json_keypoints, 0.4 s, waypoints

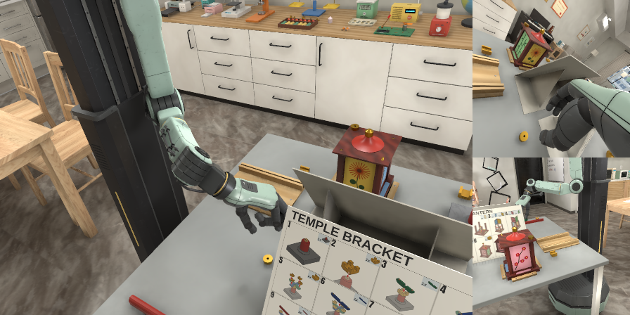R 426 -101 147, 13 -1 -99, 80 59 10, 43, tips 19 25 149, 31 87 150, 8 87 150, -13 48 80. Base. Camera 744 -626 824, -47 65 -60, 85 51 -11
{"arm": {"points": [410.4, -100.1, 265.9, 400.8, -120.3, 143.8, 451.4, -82.6, 150.1], "thumb": [19.1, 24.8, 148.6], "index": [30.9, 87.3, 150.3], "middle": [8.0, 87.5, 150.1], "ring": [-13.3, 48.2, 79.7]}, "base": [0.0, 0.0, 0.000]}

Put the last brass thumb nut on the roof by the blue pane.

{"arm": {"points": [426.1, -104.8, 191.5, 400.4, -123.8, 71.5, 452.2, -87.0, 71.4], "thumb": [19.2, 24.6, 148.6], "index": [30.9, 87.1, 150.3], "ring": [-13.2, 48.3, 79.2]}, "base": [0.1, 0.0, 0.000]}
